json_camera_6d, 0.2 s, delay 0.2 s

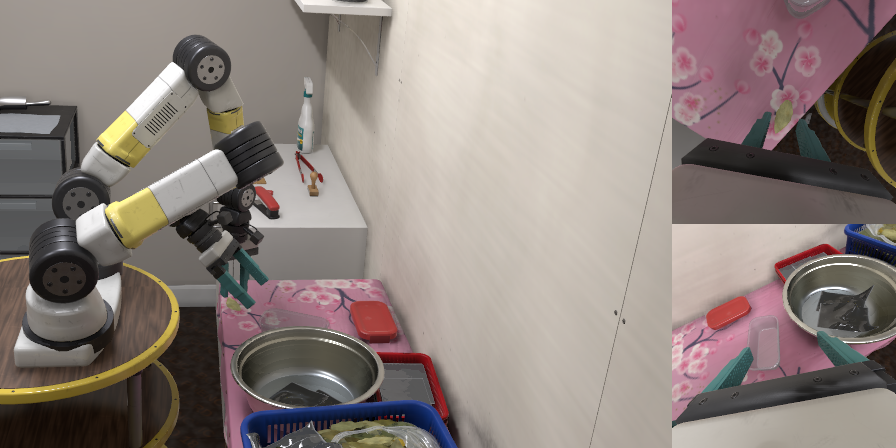R -184 150 1913, 66 73 17, -17 36 -92, 110. L -260 167 2150, -7 92 39, -82 18 -55, 44. Camera 1063, 7 -92 -39
{"right": {"position": [-0.184, 0.150, 1.913], "rotation": [0.736, -0.572, -0.362, -0.168, 0.364, -0.916], "gripper": 0.110}, "left": {"position": [-0.260, 0.167, 2.150], "rotation": [0.571, 0.357, -0.739, -0.818, 0.175, -0.547], "gripper": 0.044}}

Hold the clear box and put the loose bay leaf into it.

{"right": {"position": [-0.174, 0.174, 1.918], "rotation": [0.726, -0.533, -0.434, -0.272, 0.356, -0.894], "gripper": 0.110}, "left": {"position": [-0.260, 0.167, 2.149], "rotation": [0.571, 0.357, -0.739, -0.818, 0.175, -0.547], "gripper": 0.044}}
